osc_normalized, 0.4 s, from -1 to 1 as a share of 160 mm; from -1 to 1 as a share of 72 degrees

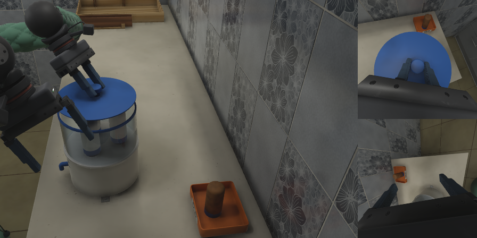R 620 -445 329, 44 -19 -87, -90 -10 -43, 110. L 696 -180 302, 49 -32 -81, -56 -83 0, 33. Base. Camera 701 -984 769, 22 78 -58, 97 -25 3

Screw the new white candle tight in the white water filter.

[-0.017, -0.102, 0.022, -0.013, -0.030, 0.000, -0.99, 0.003, -0.018, -0.089, 0.000, 0.005, -0.002, 0.99, 0.000, 0.000, 0.000]
